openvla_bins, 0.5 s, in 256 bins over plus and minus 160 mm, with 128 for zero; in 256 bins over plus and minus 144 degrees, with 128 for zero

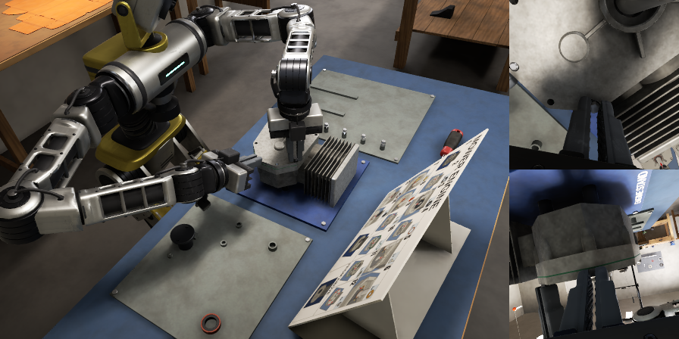R 0 -21 961, 63 -24 74, -76 -41 51, 5. L 92 -33 947, 8 72 69, 99 -12 1, 9. Base. Camera 1577, -7 -73 -68

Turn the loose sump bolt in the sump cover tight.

128 128 128 128 128 128 17 128 128 128 128 128 128 55 128 128 128
